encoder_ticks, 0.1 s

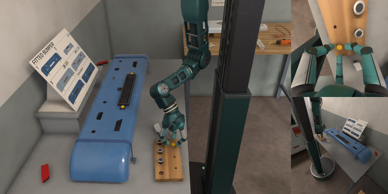R joints -48 -20 107 40 -90 85, 141 174 59, 0 0 -100, 78 -62 0, 34, tips 0 -25 152, 22 13 152, -22 13 153. Torso joints 837. Base. Camera 169 988 845, 8 -82 -56, -100 -6 -6
1498,1816,3270,2501,1029,3019,34,0,-25,152,22,13,152,-22,13,153,837,0,0,2048

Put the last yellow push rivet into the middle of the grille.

1500,1825,3227,2503,1049,2999,25,0,-20,152,18,11,152,-17,10,153,837,0,0,2048
